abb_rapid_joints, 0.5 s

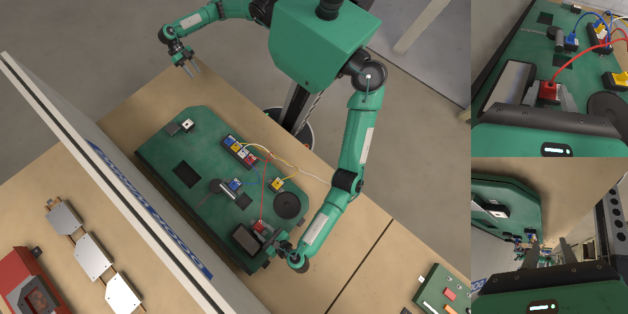R joints -18 55 24 112 -71 95 87, 382 -409 203, -1 76 -65, -96 -20 -21, 42. L joints 44 33 -22 49 -86 94 86, 688 347 104, 1 -82 -57, -100 -2 1, 42. Torso joints 719. Base. Camera 788 293 1145, -23 -24 -94, -71 71 0
T_ROB_R: MoveAbsJ [-17.8,55.3,23.7,111.9,-70.7,95.3,87.1], vmax, fine, tool0;
T_ROB_R: g_MoveTo 41.7;
T_ROB_L: MoveAbsJ [43.7,33.4,-22.4,49.5,-85.6,94.1,86.2], vmax, fine, tool0;
T_ROB_L: g_MoveTo 41.7;
Set_torso [719.1];
Set_base [0.0,0.0,0.0];

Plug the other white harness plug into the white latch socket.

T_ROB_R: MoveAbsJ [-13.5,44.4,12.0,127.4,-80.7,88.6,62.9], vmax, fine, tool0;
T_ROB_L: MoveAbsJ [46.6,36.1,-21.7,47.0,-84.6,98.2,85.4], vmax, fine, tool0;
Set_base [0.0,-0.1,0.0];
